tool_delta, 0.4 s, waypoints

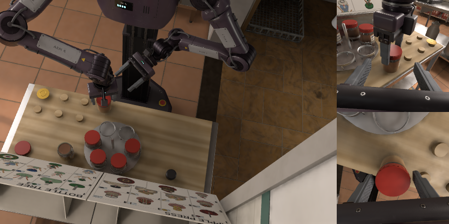R -104 1266 643, 0 100 0, -97 0 -26, 73. L -25 1216 711, -72 34 -60, -64 0 77, 79. Base. Camera 2227, 12 90 43, 99 -13 0

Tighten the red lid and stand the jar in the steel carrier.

R500500499500500502472 L501500500500500501500 B500500500
